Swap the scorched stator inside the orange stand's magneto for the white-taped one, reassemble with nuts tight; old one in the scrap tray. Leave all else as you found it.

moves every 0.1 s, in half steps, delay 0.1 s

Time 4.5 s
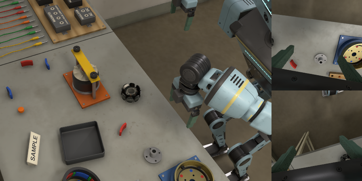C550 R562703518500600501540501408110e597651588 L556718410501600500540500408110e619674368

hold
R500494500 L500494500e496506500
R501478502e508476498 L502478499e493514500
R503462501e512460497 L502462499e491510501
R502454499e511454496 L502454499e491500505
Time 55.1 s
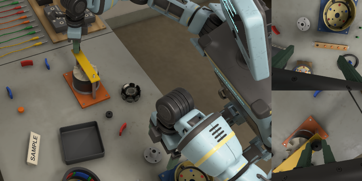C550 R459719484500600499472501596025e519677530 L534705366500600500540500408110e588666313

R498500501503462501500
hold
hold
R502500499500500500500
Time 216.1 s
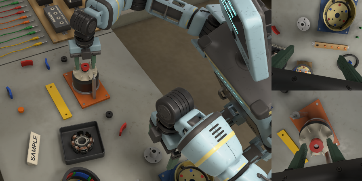C550 R468727467500600500590500544049e516682526 L534705366500600500540500408110e588666313

R500500500500386500500
R500500500502386499500
R500502500502386499500e500500500
R500500500500386500500
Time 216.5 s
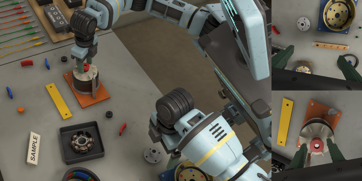C550 R468727467500600500526500597049e516682526 L534706366500600500540500408110e588665313

R500500500500388500500
R500500500500406500500
R500500500500430500460e501496502
R500500500500462500460
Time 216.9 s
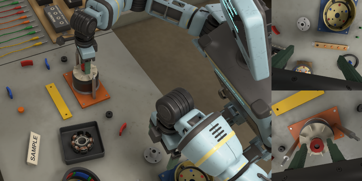C550 R468727467500600500453500588049e516682526 L534706366500600500540500408110e588665313

R500498500500486500460
R500500500500498500466
R500500500500504500500
R500500500500538500500
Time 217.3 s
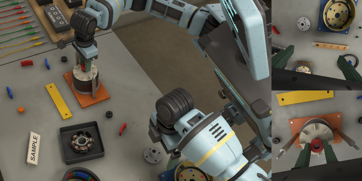C550 R468727467499600500443500582030e516682526 L534706366500600500540500408110e588665313

R500500500500582500500
R500500500500604500500e500496500
R502500499500612500500
R502500499500612500500
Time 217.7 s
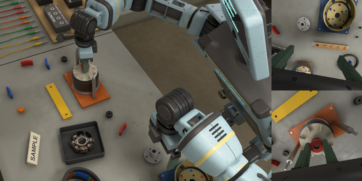C550 R468727467500600500500500600030e516682526 L534706366500600500540500408110e588666313

R502500499498612501500e502498503
R500500500498612501500
R500500500498610501500
R500500500498610501500e501496502 Le502500499
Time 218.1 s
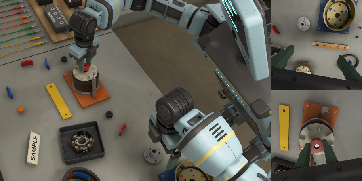C550 R468727467500600500581500558030e516682526 L534706366500600500540500408110e588665313

R500500500499612503500
R500500500499612503500
R500500500499612503500e500494504
R500500500499610503500
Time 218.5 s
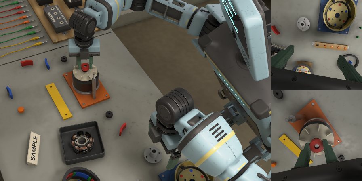C550 R468727467501600500598499479030e516681526 L534706366500600500540500408110e588665313

R500500500499612503500
R500500500499612503500
R500500500501610502500e499494503
R500500500501610502500
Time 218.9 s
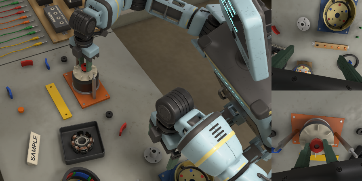C550 R468727467501600499558499419030e516681526 L534705366500600500540500408110e588665313

R500500500501612502500
R500500500501612502500e498498501
R500500500501610502500
R500500500501588502500
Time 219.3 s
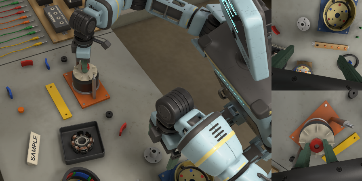C550 R468727467501600499479499402030e516680526 L534706366500600500540500408110e588665313

R500500500501556502500
R500500500503538501500e500492500
R500500500503534501500
R500500500501536502500
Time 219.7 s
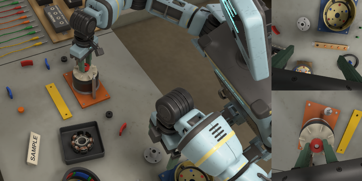C550 R468727467500600499441499419030e516680526 L534705366500600500540500408110e589665313

R500500500503536501500
R500500500503534501500
R500500500501534502500
R500500500501524502500
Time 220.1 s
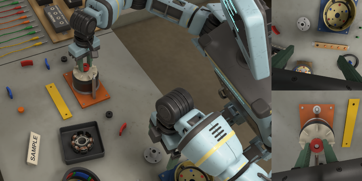C550 R468727467500600499422500437030e516680527 L534706366500600500540500408110e588665313

hold
hold
R500500500500506500518
hold
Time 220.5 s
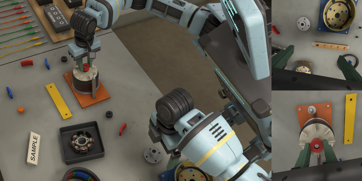C550 R468727467500600499419500441031e516680526 L534706366500600500540500408110e589665313

hold
hold
hold
R500488500501488502500
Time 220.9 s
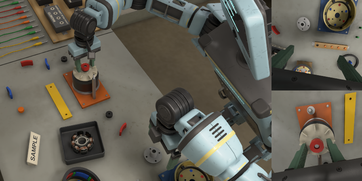C550 R468727467500600499418500443048e516680526 L534706366500600500540500408110e588665313

R500476500502470499500
R495466496502448499500e499484491
R487462494500430500506e494478482
R471476487500418500500
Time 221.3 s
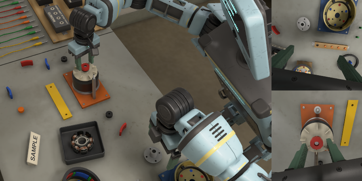C550 R468722467500600500437500422048e516677524 L534706366500600500540500408110e588665313

R456496477500408500500
R450514474502404499500
R448524475502404499500
R451528476500402500500e481506448
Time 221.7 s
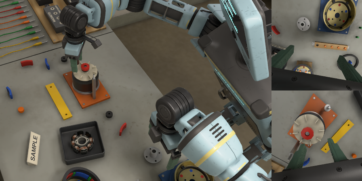C550 R458721462500600500501500400054e511678514 L534705366500600500540500408110e588665313

R453532476500402500500e486506448
R456536477500400500500e488516449
R460542480500402500500e489520451
R461544481501404502500
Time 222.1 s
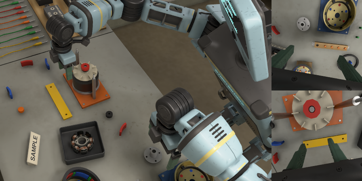C550 R448729457501600500568499427054e508681502 L534705366500600500540500408110e588665313

R467548484501402502500
R470552485500400500500
R475556489500402500500
R480558491500400500500
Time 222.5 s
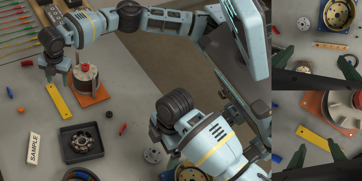C550 R441740454501600500600499492054e507688492 L534706366500600500540500408110e588665313

R489552493500412500500e502520476
R495540496501436502500
R497522499501462502500
hold
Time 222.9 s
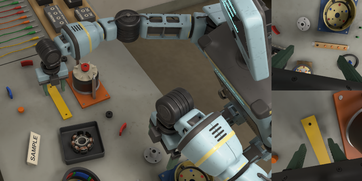C550 R439750453500600500588500547054e507691488 L534706366500600500540500408110e588665313

hold
R500512500500500500500
R500522500500498500500
R500524500
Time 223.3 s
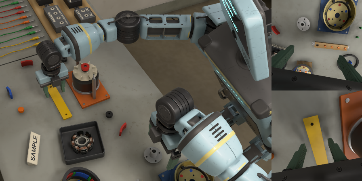C550 R439753453500600500586500550054e507693488 L534706366500600500540500408110e588665313

R500518500500500500466
R500510500
hold
hold
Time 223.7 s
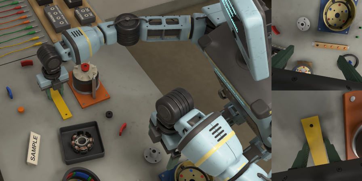C550 R439755453500600500586500550035e507694487 L534706366500600500540500408110e588665313

hold
hold
R500488500
R501470502
R505442504
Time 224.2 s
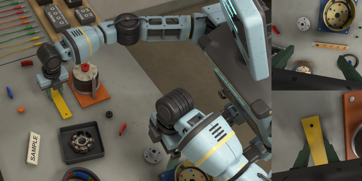C550 R439751453500600500586500550035e507693488 L534706366500600500540500408110e588665313

R510416508
R522400517
R534396526e509446567
R546402538499502498500e513446576
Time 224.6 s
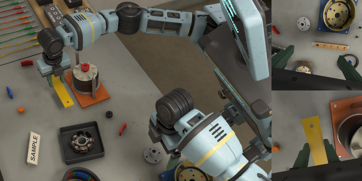C550 R443733456499600500586500550035e508683498 L534706366500600500540500408110e588665313

R555408546
R565424555
R571434558
R567456553
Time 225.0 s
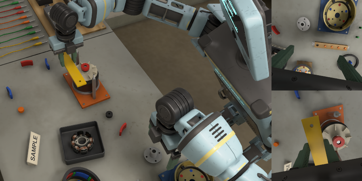C550 R457715467499600500587501550035e513676517 L534706366500600500540500408110e588665313

R554480545
R534504526
R515518510
R504514502
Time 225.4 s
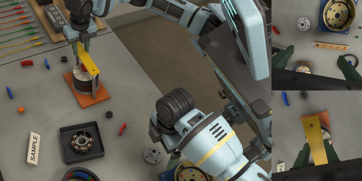C550 R465715474500600500587500550035e517677527 L534706366500600500540500408110e588665313

hold
R500500500
hold
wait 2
R499500498500502500500
